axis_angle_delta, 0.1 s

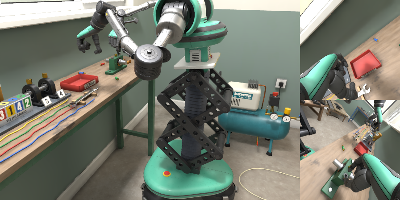R 468 -62 914, -1 6 -100, -17 98 6, 11, tips 15 28 124, 15 65 125, 6 43 74, -10 40 66, -21 39 60. L 419 308 974, 1 1 -100, -100 0 -1, 31, tips 16 -15 107, 16 -78 108, 6 -44 75, -10 -40 66, -22 -39 60. Base. Camera -217 1233 1227, 32 -86 -40, -94 -35 1

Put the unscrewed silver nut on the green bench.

right position: -0.2 -0.1 -0.7; rotation: 0.06 -0.48 0.87 0.2; gripper: 1.1; thumb: 0.0 0.0 0.0; index: 0.0 0.1 0.0; middle: 0.0 0.0 0.0; ring: 0.0 0.0 -0.1; little: 0.0 0.0 0.0
left position: 0.0 0.0 0.0; thumb: 0.0 0.0 0.0; index: -0.1 0.0 0.0; middle: 0.0 0.0 0.1; ring: 0.0 0.0 0.0; little: 0.1 0.0 0.0
base: 0.0 0.0 0.0
